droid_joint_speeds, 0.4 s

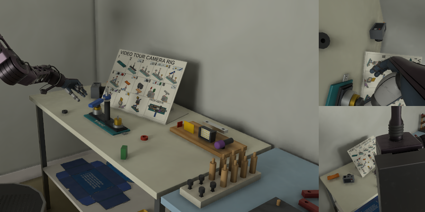R joints 36 25 -87 98 -19 -50 16, 461 29 92, 70 -23 -67, 31 95 -1, 68, tips 12 1 106, 20 81 106, 5 82 106, -8 34 55, -18 33 50. Torso joints 763. Base. Camera 595 -1591 636, 14 93 -34, 99 -14 3

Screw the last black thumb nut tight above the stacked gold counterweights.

[0.18, 0.05, -0.10, 0.07, 0.83, 0.16, -0.03, 0.22, 0.000, -0.028, -0.005, 0.000, 0.006, -0.005, 0.000, -0.005, -0.003, 0.000, 0.000, 0.000, 0.000, 0.000, 0.000, 0.001, 0.000, 0.000, 0.000]
